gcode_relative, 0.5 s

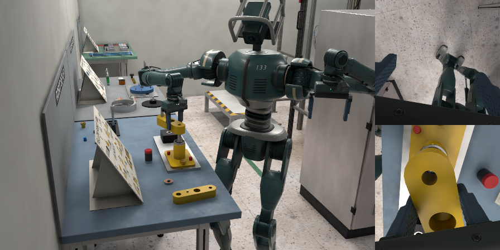R 346 -244 1018, -1 -1 -100, 94 -35 -1, 52. L 311 390 1168, 0 0 -100, 34 -94 0, 110. Base. Camera 1654 613 1608, -80 -48 -35, -52 86 0

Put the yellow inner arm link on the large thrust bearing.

T1 G91 G1 X0.2 Y-0.3 Z-9.0 A-0.1 B-0.2 C0.0 S41.9
